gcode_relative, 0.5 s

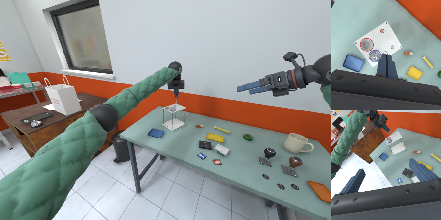R 499 -488 1226, 79 37 -48, 27 -92 -27, 110. L 924 -358 1074, 27 -20 -94, -40 -91 8, 1. Camera 149 -35 1370, 86 -26 -44, -29 -96 0

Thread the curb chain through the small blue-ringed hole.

T1 G91 G1 X0.1 Y0.1 Z0.0
T2 G91 G1 X-0.5 Y-33.6 Z-24.2 A0.0 B0.0 C0.0 S0.0
